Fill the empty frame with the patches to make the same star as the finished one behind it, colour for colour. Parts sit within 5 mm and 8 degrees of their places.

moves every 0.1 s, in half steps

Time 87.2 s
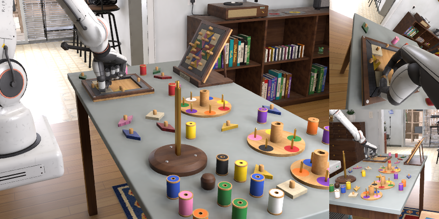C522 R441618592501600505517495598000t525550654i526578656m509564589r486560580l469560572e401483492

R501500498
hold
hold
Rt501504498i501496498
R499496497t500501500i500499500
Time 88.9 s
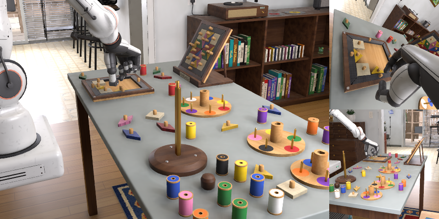C522 R455608582501600506530494595013t524542654i525591656m509562604r486557589l469557582e397482482

R589500430498528499500r500500503
R587500430498528499500r500500503l500499502
R586502427499528497500m500500501r500500503
R584502426499528497500
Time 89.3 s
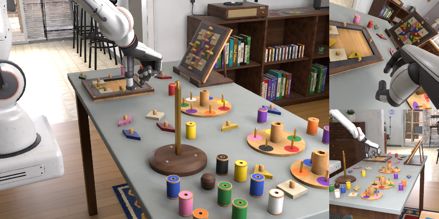C522 R476608566502600505552494585013t525542654i525591656m509562605r486557593l469556584e398482481

R583502424498528499500
R583500424496530498500l501500500
R580500420497530497500
R578500420499528497500
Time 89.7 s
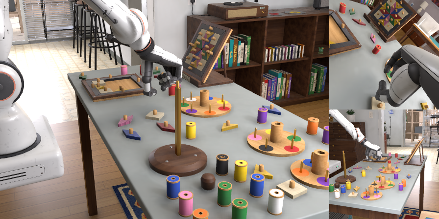C522 R494608550503600505569495572013t525542654i525591656m509562605r486557594l470556585e401482481

R577502417498528499500
R574502418496530498500
R572500415497530497500
R570500412497530497500
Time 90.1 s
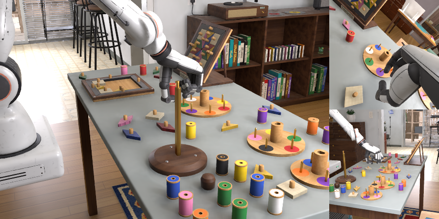C522 R510608532504600504583495556013t525542654i525591656m509562605r486557594l470556585e405482480

R569500411498530499500
R567502411498528499500
R566500408497528497500
R562500406497530497500
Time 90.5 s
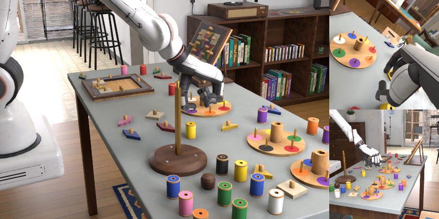C522 R525608512504600503593495537013t525542654i525591656m509562605r486557594l470556585e412484479

R559500408496530498500
R558502405496530498500
R557500402499530497500
R553500401499528497500
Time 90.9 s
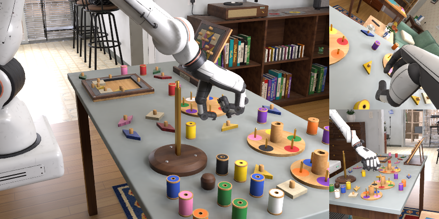C522 R538608492505600502599495516013t525542654i525591656m509562605r486557594l470556585e418486476

R552500398496528498500
R550500397496530498500
R548500399496530498500
R545500395498528499500
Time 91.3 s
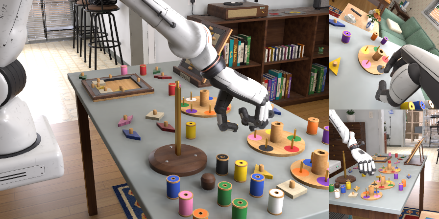C522 R549608471505600501600495494013t525542654i525591656m509562605r486557594l470556585e426488472

R543500394498528499500
R541498394496528498500
R539498395496528498500
R537498394496528498500
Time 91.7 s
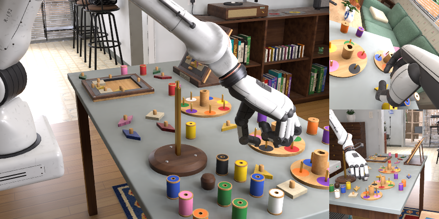C522 R558608448504600500597496474013t525542654i525591656m509562605r486557594l470556585e434493467

R533498397496528498500
R529500408496524498500
R522510429496518498500
R515520452496514498500
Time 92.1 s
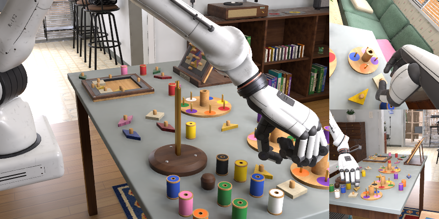C522 R565609429504600499591496458013t525542654i525591656m509562605r486557594l470556585e441498462

R509524473
R503522488499502497500
R499514497
hold
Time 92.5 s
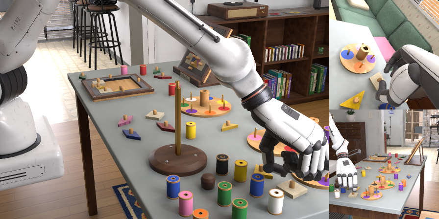C522 R566614425505600499589495455013t525542654i525591656m509562605r486557594l470556585e444500460

hold
hold
hold
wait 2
R497496503
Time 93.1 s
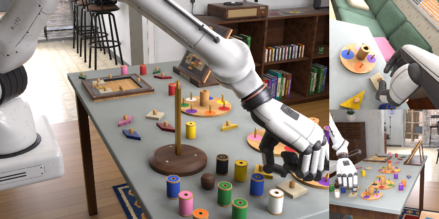C522 R566614425505600498589495455013t525542654i525591656m509562605r486557594l470556585e444500460

hold
hold
hold
R498508499t500503500i500498500
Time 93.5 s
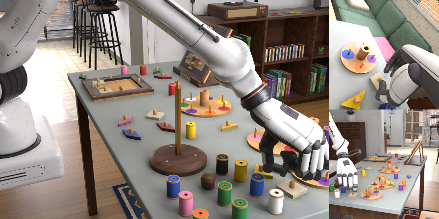C522 R566614425505600498589495455013t525542654i525591656m509562605r486557594l470556585e443500460

R498518499500502500500t500505500i500496500
R498522499
R499520502t500503500i500496500
R497514501t500502500i500496500
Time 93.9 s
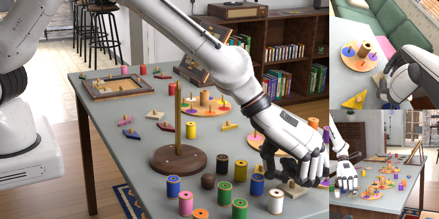C522 R566618425505600498589495454007t525547654i525587656m509562605r486557594l470556585e445502460

R497508501t500502500i501495500
R498502499t500503500i501495500
Rt500503500i501495500
Rt500503500i500495500
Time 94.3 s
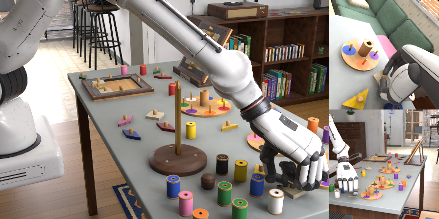C522 R566620425505600498589495454001t525550654i526581657m509562605r486557594l470556585e446502460

Rt500503500i500495500
Rt500500499i500499499r500500499
Rt500502498i500498498m500500497r500500497l500500498
R497494501t501505497i501496497m500499495r500500496l501500496
R496476505r500500496
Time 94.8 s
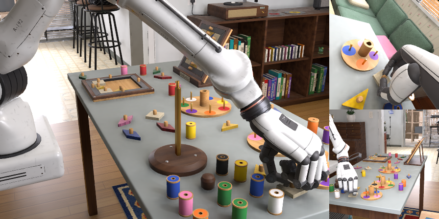C522 R566619425505600498589495454000t525550654i526580656m509562602r486557591l470556582e446502460

R490456513t501506498i501495498m500500495r500500496l501501496
R481436531m500500495r500500496l501501496
R471428549t500505499r499500496
R462444567500502500500m500500496r499501496l500501497
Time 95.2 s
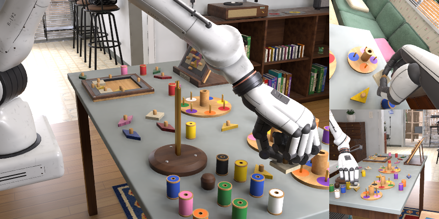C522 R562606433506600498589494454000t525551654i526580656m509561596r486557586l471557578e438496464

R454472581i501494498m500500496r499501496l500500497
R448492591499502502500m500500496r500501496l500501497
R445498598m500501496r500501496l500501497
R444500600501502503500
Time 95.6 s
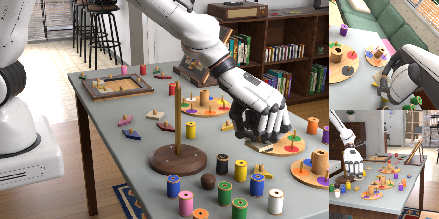C522 R551604452506600497588493453000t524551654i526579657m509562591r486558581l469558574e428489471

R442500599501504503500
R442500599m500502498r500502499l500501499
R441500601501502503500
R442502599
